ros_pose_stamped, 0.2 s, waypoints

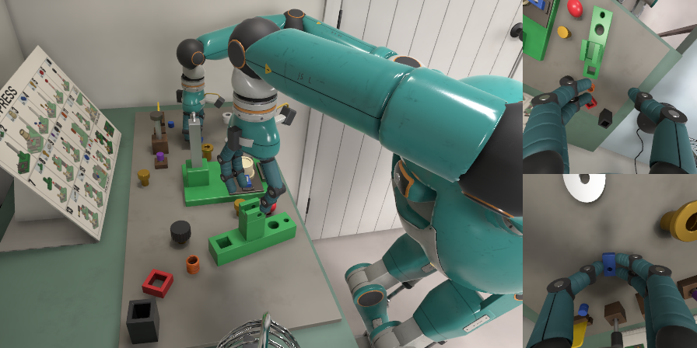R 589 -374 29, 1 0 -100, 35 94 0, 15, tips 0 -17 146, 12 15 147, -12 15 147. L 515 95 205, 0 -1 -100, -52 86 -1, 52, tips 0 35 146, 12 -34 147, -12 -34 147. Base. Camera 603 552 599, -17 -78 -61, -98 18 5
right_pose: {position: {x: 0.5891, y: -0.3744, z: 0.0290}, orientation: {x: 0.179, y: 0.984, z: 0.000, w: 0.003}}
right_gripper: {position: 0.0154}
right_thumb: {thumb_x: 0.0000, thumb_y: -0.0173, thumb_z: 0.1458}
right_index: {index_x: 0.0115, index_y: 0.0151, index_z: 0.1465}
right_middle: {middle_x: -0.0115, middle_y: 0.0153, middle_z: 0.1468}
left_pose: {position: {x: 0.5152, y: 0.0947, z: 0.2053}, orientation: {x: 0.269, y: -0.963, z: 0.005, w: 0.001}}
left_gripper: {position: 0.0517}
left_thumb: {thumb_x: 0.0000, thumb_y: 0.0350, thumb_z: 0.1458}
left_index: {index_x: 0.0115, index_y: -0.0336, index_z: 0.1466}
left_middle: {middle_x: -0.0115, middle_y: -0.0341, middle_z: 0.1468}
base: {forward: 0.0000, left: 0.0000, turn_left: 0.000}

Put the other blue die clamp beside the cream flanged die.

right_pose: {position: {x: 0.5892, y: -0.3743, z: 0.0285}, orientation: {x: 0.179, y: 0.984, z: 0.000, w: 0.003}}
right_gripper: {position: 0.0000}
right_thumb: {thumb_x: 0.0000, thumb_y: -0.0099, thumb_z: 0.1422}
right_index: {index_x: 0.0115, index_y: 0.0112, index_z: 0.1445}
right_middle: {middle_x: -0.0115, middle_y: 0.0103, middle_z: 0.1448}
left_pose: {position: {x: 0.5153, y: 0.0947, z: 0.2052}, orientation: {x: 0.269, y: -0.963, z: 0.005, w: 0.002}}
left_gripper: {position: 0.0519}
left_thumb: {thumb_x: 0.0000, thumb_y: 0.0351, thumb_z: 0.1458}
left_index: {index_x: 0.0115, index_y: -0.0341, index_z: 0.1465}
left_middle: {middle_x: -0.0115, middle_y: -0.0342, middle_z: 0.1467}
